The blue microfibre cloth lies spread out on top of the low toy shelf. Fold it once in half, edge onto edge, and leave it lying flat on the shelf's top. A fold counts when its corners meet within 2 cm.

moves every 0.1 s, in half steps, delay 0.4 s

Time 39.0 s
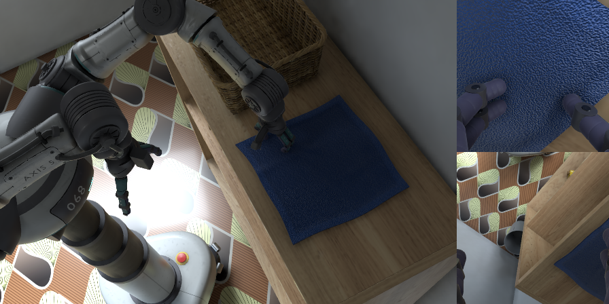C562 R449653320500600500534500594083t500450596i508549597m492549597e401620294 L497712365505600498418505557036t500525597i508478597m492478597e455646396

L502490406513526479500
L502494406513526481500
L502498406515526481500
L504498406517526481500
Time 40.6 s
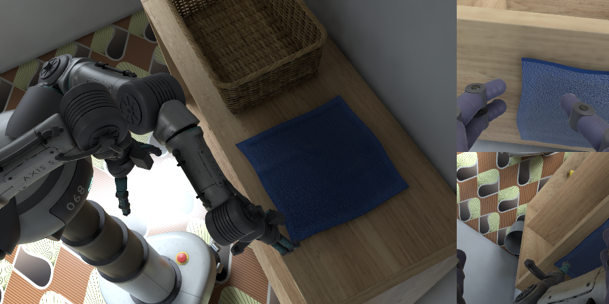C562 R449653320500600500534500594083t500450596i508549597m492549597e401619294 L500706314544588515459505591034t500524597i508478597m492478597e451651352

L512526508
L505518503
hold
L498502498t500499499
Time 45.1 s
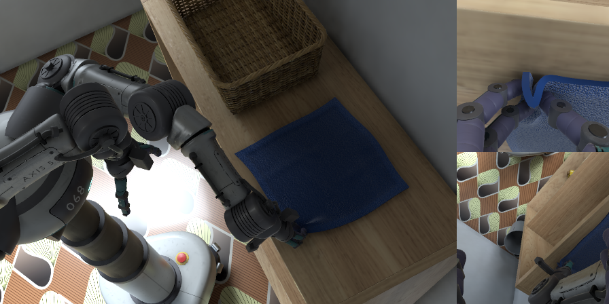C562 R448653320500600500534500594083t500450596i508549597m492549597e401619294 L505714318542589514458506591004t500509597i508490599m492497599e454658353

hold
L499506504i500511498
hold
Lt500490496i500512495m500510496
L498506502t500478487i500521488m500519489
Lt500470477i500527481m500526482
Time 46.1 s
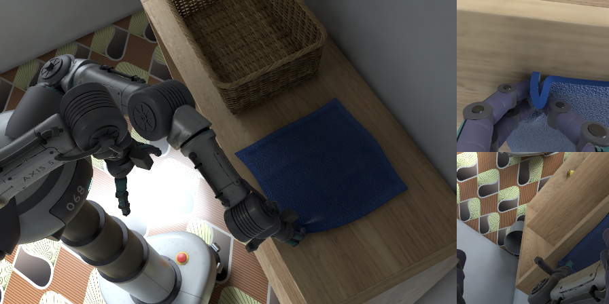C562 R449653320500600500534500594083t500450596i508549597m492549597e401619294 L505714318542590514458506591000t500508597i508496598m492497598e454657353

hold
L499492504
L496482511
L489464520t500475480i500523485m500525482
L485450531t500480487i500518490m500520488
L479440544497500509500t500485493i500513494m500515492
L476440557497500519500t500485492
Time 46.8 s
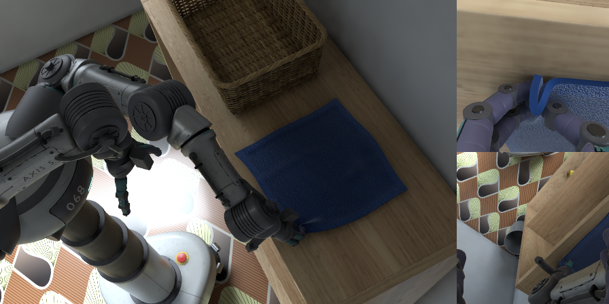C562 R449653320500600500534500594083t500450596i508549597m492549597e401619294 L505713318542590514458505591000t500505595i508497597m492498598e454657353

L471448568496500523500
L468460573496500523500
L471476564496500521500
L477490553495500519500
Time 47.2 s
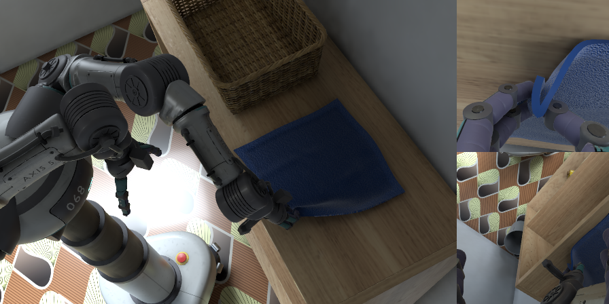C562 R449653320500600500534500594083t500450596i508549597m492549597e401619294 L502704324540591514458505591000t500506596i508496597m492498598e453646360

L484498537497500515500
L490500522498500513500i500514493e505506528
hold
hold
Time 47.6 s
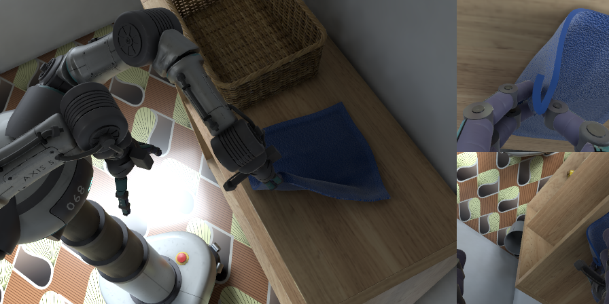C562 R449653320500600500534500594083t500450596i508549597m492549597e401619294 L495695339525596510458501591000t500506596i508496597m492498598e452638376

L500500500
hold
hold
L494504509503502506500
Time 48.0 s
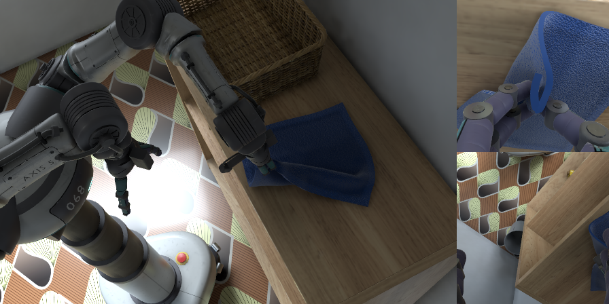C562 R449653320500600500534500594083t500450596i508549597m492549597e401619294 L493695344516598509458499591000t500506596i508496598m492498598e452638382

L485510521504506513500
L471520540507510519500
L459530556508512521500
L455536565508514523500
L459542564508514523500
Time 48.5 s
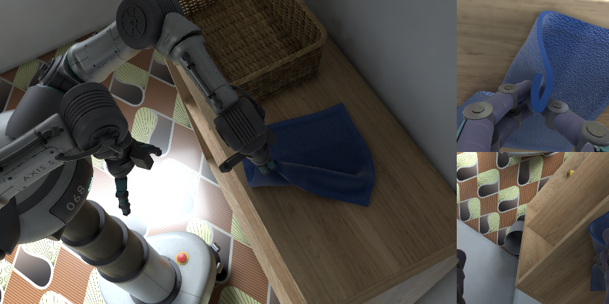C562 R449653320500600500534500594083t500450596i508549597m492549597e401619294 L492696345515598509458498591000t500506596i508496598m492498598e452638383

L471542552507510519500
L480538536505508515500
L490528522
L494518513
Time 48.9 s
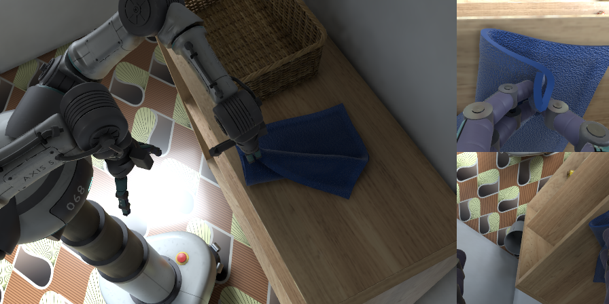C562 R449653320500600500534500594083t500450596i508549597m492549597e401619294 L484702355501599514467487594000t500506596i508496598m492498598e452639391

L497508507
hold
L500500500
hold
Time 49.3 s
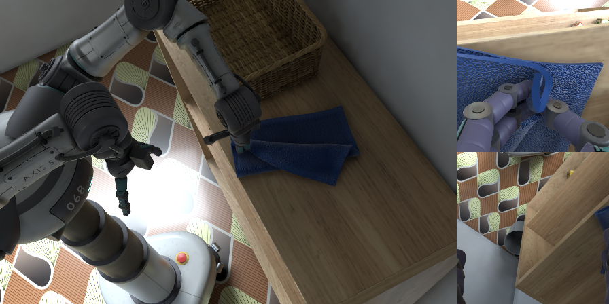C562 R449653320500600500534500594083t500450596i508549597m492549597e401619294 L480710364491598518475481595000t500506596i508496598m492498598e453642396

Lt500485492i500513493
L500498502t500492495i500506496m500507495
Lt500506499i500492499m500491498
L499496504t500516500i500483499m500481499
L497496505t500518501i500482500m500479499
L497490505i500483499m500480499e498502511
L499484504t500506500i500492499m500486498
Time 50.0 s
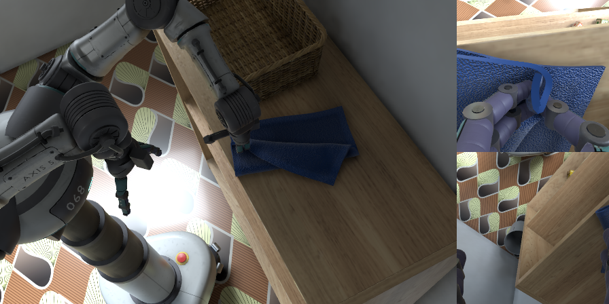C562 R449653320500600500534500594083t500450596i508549597m492549597e401619294 L479711365491598518475481595000t500506596i508496598m492498598e453642396

L503474504i500498500m500496500
L506462501m500501501
L517460491498504498500
L527464481495510497500i500501500m500503500
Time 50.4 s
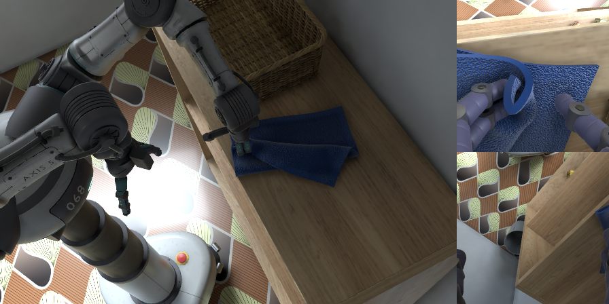C562 R449653320500600500534500594083t500450596i508549597m492549597e401619294 L479710366491598518475481595031t500522596i508479597m492480597e452642398

L543474468493516495500m500502500
L554482460490522492500
L561492453490526488500
L566496448487528486500
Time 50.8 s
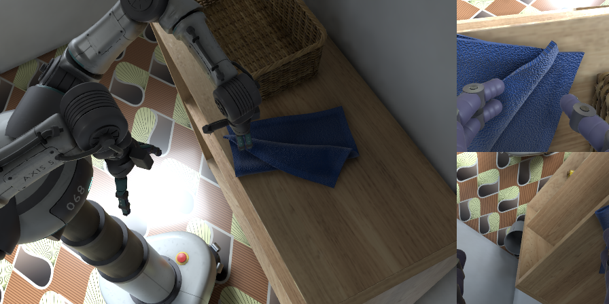C562 R449653320500600500534500594083t500450596i508549597m492549597e401619294 L481703366492598517476482595036t500523596i508477597m492476597e451640398

L568500447487530482500
L568502447486530480500
L566502448488530480500
L565502452490530479500
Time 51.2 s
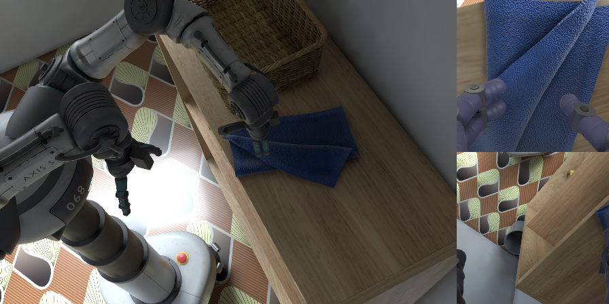C562 R449653320500600500534500594083t500450596i508549597m492549597e401619294 L492699358500599511489489599034t500523596i508477597m492478597e454642391

L564506458490530477500
L559510467492530477500
L550514485494530479500
L537518504497528482500
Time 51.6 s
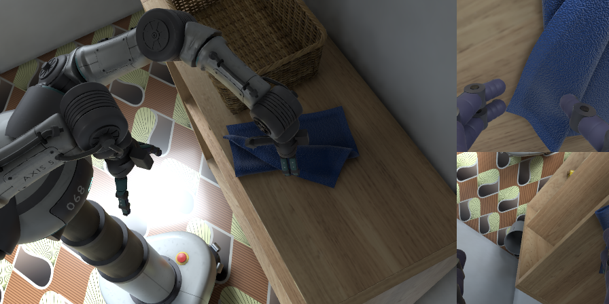C562 R449653320500600500534500594083t500450596i508549597m492549597e401619294 L507699346514599500511498599034t500523596i508477597m492478597e458648381

L513520526500526490500
L493518540502524500500
L487514539506520511500
L490508526507518519500
